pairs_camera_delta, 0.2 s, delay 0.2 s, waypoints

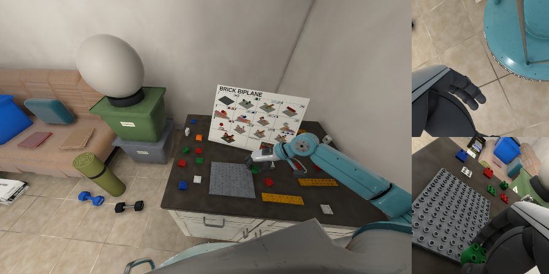R 217 140 601, 1 69 73, -94 -25 25, 25, tips 15 27 124, 21 67 125, 4 66 125. L -245 828 516, 11 99 6, 21 4 -98, 52, tips 15 -13 124, 21 -80 125, 4 -80 125. Base. Head -14 47. Camera 1500, 0 -68 -73

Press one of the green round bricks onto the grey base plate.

R: position x=-66 y=+5 z=+17 rotation rx=+0.1 ry=+0.0 rz=+0.4 grip=-15 thumb thumb_x=+1 thumb_y=+11 thumb_z=-3 index index_x=+0 index_y=-8 index_z=-2 middle middle_x=+0 middle_y=-4 middle_z=-1 | L: position x=+0 y=+0 z=+1 rotation rx=+0.3 ry=-0.2 rz=-0.2 thumb thumb_x=-1 thumb_y=+0 thumb_z=+0 index index_x=+0 index_y=+0 index_z=+0 middle middle_x=+0 middle_y=+0 middle_z=+0 | base forward=-1 left=+0 turn_left=+0.0
